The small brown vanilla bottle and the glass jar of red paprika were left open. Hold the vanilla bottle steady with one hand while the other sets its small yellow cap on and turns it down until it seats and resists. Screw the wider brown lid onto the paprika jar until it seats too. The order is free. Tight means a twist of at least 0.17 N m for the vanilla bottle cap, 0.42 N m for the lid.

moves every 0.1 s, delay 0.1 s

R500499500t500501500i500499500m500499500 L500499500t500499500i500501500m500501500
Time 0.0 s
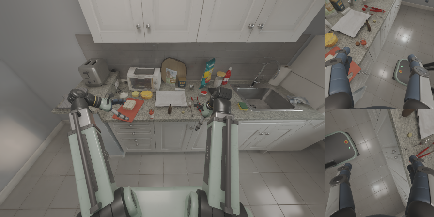C544 R558631362486595526532479593126t500425646i512574647m488574647e561583324 L442620370568566531537506407126t500575645i512426647m488426647e412587331

R498501502501497500500t500512500i500488500m500488500 L502501503499499500500t500488500i500512500m500512500
R495503504502493499500 L504504507497497501500i500512500m500512500
R488508509504484498500t500510499i500490499m500490499 L508510515494494502500t500489500i500511500m500511500
R480514515507474497500t500507499i500490499m500490499 L512516524491490502500t500493499i500511499m500511499
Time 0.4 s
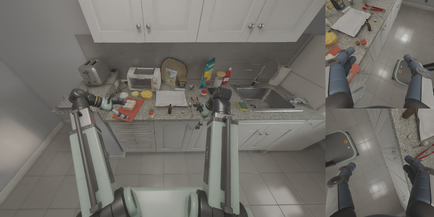C544 R557632363485595527527478594110t500436646i512562647m488562647e561583324 L442621371567567531539504408110t500564646i512437647m488437647e412588331

R474519520510466496500t500506500i500489500m500489500 L515521532488487503500t500494500i500511500m500511500
R470522523512462495500t500506500i500488500m500488500 L518525536487485504500t500494500i500511500m500511500
R468523523514460494500t500506500i500488500m500488500 L519526537487484505500t500494500i500505500m500505500
R468523523515460494500t500507500i500488500m500488500 L519527537487483505500t500493500i500505500m500505500
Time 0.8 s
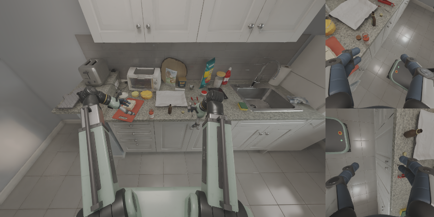C544 R549638369479593530490467594090t500443646i512550647m488550647e558589327 L447629382561573531551494414091t500557646i512449647m488449647e418590339

R468523522516461493500t500508500i500495500m500495500 L519527537488483505500t500492500
R468523522516462493500t500509500i500495500m500495500 L519527538489483505500t500499500i500504500m500504500
R467523522517463493500t500509500 L519526539489483505500t500488500i500514499m500514499
R467524522517463493500t500501500i500497500m500497500 L519527539490483505500t500498500i500501500m500501500
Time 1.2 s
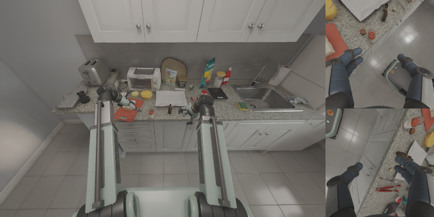C544 R538646377472589535449455573072t500453646i512542647m488542647e553596330 L453638394550581531567486427080t500551646i512454647m488454647e428593351

R467524522518464493500t500511499i500488499m500488499 L520527539490482505500t500492500i500505500m500505500
R467523522519465492500t500502500i500498500m500498500 L520527539491482505500t500503499i500494500m500494500
R467523521520466492500t500513498i500493499m500493499 L520527539491482505500t500502500
R467523521520467492500t500499500i500506500m500506500 L520527539492483505500
